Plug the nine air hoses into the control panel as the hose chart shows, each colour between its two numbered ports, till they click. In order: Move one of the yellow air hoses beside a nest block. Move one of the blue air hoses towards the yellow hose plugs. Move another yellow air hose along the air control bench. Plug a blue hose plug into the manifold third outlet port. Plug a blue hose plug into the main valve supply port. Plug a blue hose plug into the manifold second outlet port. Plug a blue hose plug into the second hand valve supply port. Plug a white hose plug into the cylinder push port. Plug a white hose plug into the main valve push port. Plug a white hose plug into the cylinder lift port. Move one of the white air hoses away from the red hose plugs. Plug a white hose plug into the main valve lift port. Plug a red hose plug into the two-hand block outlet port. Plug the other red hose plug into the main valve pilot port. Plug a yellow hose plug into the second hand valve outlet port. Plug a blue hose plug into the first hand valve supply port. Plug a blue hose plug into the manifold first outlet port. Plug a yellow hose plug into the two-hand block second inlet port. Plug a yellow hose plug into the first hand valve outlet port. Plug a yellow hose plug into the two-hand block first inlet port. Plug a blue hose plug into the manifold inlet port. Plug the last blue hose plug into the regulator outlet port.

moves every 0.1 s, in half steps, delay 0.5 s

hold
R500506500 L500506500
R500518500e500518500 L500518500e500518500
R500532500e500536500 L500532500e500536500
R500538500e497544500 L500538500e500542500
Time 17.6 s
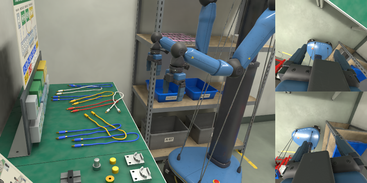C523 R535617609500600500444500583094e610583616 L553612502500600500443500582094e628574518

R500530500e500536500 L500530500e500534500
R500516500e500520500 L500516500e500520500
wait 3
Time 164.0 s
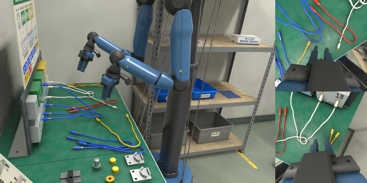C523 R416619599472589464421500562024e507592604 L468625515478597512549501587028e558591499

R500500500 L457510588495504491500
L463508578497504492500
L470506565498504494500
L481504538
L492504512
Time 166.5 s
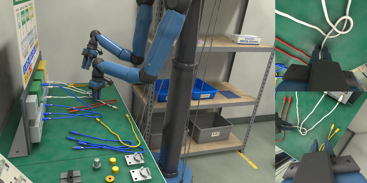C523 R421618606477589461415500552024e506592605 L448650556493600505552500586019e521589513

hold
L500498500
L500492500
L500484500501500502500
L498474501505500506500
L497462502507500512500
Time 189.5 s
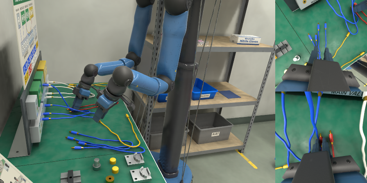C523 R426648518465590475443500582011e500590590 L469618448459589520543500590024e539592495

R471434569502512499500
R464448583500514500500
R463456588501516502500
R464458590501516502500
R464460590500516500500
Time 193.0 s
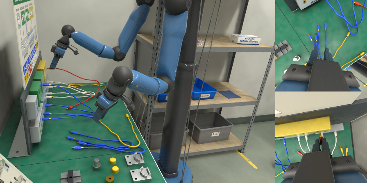C523 R382606565460590486468500595011e476584593 L469618448459589520543500590024e539592495

R477498493499500506500
R471496492
R467496491
R463494489497500510500
R462496487
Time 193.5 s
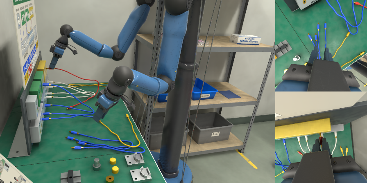C523 R381606565462591487468500595011e474583592 L469618448459589520543500590024e539592495

R462494487
R463496489
R473498491
R482500494
R491502495498500507500
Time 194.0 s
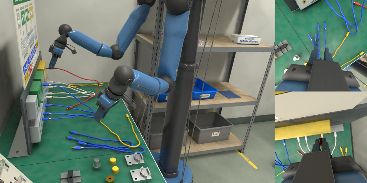C523 R380606565463592488468500595012e472582592 L470617448459589520543500590024e539592495

R495502497
hold
hold
hold
hold
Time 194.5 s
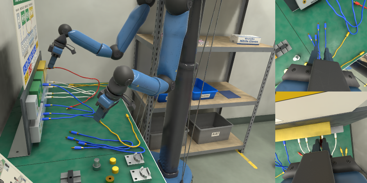C523 R379605564461591487468500595011e472582592 L469618448459589520543500590024e539592495

hold
hold
hold
hold
hold
hold
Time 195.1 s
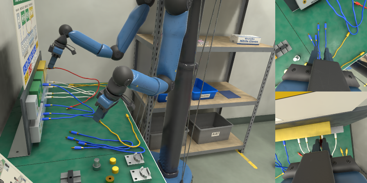C523 R379606564460591487468500595011e473583592 L469618448459589520543500590024e539592495

R518500503
R540502512
R562518530498506501500
R575532546498512501500
R572548555500516503500
R561558561500520503500
R555564563500522503500
R553566560500522503500
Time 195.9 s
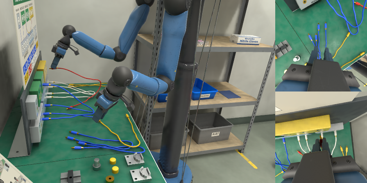C523 R384606566459590486468500595011e477585593 L469618447459589520543500590024e539592495

R553568557500522503500
R551570554501520504500
R540574544502516503500
R531574532501512502500
R516560518
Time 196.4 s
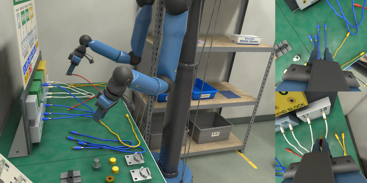C523 R403621582455589493486500599011e501592601 L469618448459589520543500590024e539592495

R506544508500502500500
R501536502
R500530500500500500513
R500516500
hold
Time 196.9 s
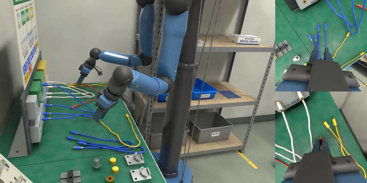C523 R414641594452588501501500600011e520592604 L469618448459589520543500590024e539592495

hold
hold
hold
R500496500
R502482499
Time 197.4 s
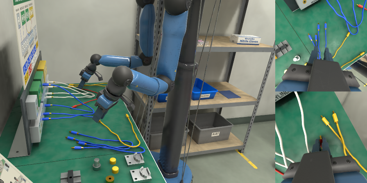C523 R414649594452588501501500600011e521592604 L469618448459589520543500590024e539592495

R504466499500500500510
R516456500
R521456501
R516472500
R504488499
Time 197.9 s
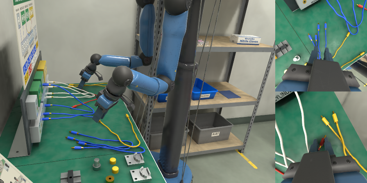C523 R414648594452588501501500600024e521592604 L469618448459589520543500590024e539592495

R500496500
hold
hold
hold
R500500500500508500490
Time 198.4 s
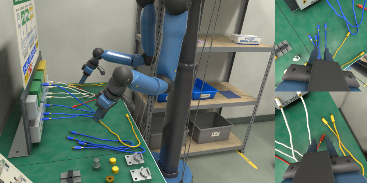C523 R418638594452588501501500600034e524591605 L469618448459589520543500590024e539592495

R499502498499516498500
R499504498499524498500
R497506500500530497500
R497508500499532496500
R499506498499534496500
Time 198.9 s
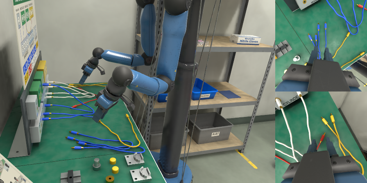C523 R417638594452588501502500600034e524591605 L469618448459589520543500590024e539592495

R500506500499534496500
R500508500499534496500
R497506500498534497500
R497510500498530497500
R496522501498520497500
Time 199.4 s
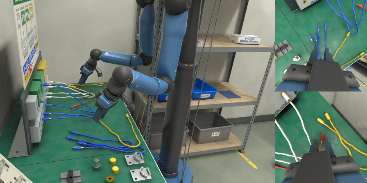C523 R417640594457589512528500596024e521592605 L469618448459589520543500590024e539592495

R494536505499510498500
R492536506500504500500
R494530505
R497516502
hold
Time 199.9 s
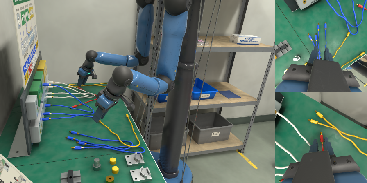C523 R416642594465591523555500583024e514592604 L469618448459589520543500590024e539592495

R500500500
R500500500500500500476
hold
hold
hold
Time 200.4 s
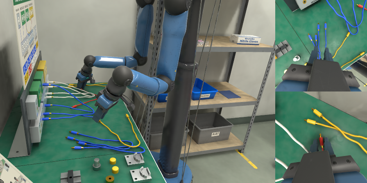C523 R415650595466591524558500582024e511592603 L469618448459589520543500590024e539592495

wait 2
R501496502
R501478502
R500454500500496500500
R500432497500486500500
R502420496500476500500
